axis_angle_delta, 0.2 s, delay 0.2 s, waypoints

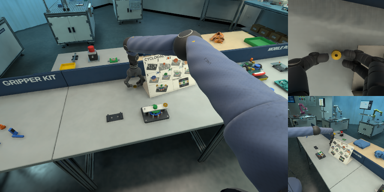R 1006 -145 20, 0 1 -100, 11 -99 -1, 35, tips 0 -30 159, 15 27 160, -15 28 160. Base. Head -13 44. Camera 141 -22 756, 70 -16 -70, -23 -97 0

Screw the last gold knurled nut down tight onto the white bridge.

position: -0.1 -0.1 -0.6; rotation: -0.17 -0.98 -0.11 0.4; gripper: 3.5; thumb: 0.0 0.0 0.0; index: 0.0 0.0 0.0; middle: 0.0 -0.1 0.1
base: 0.0 0.0 0.0
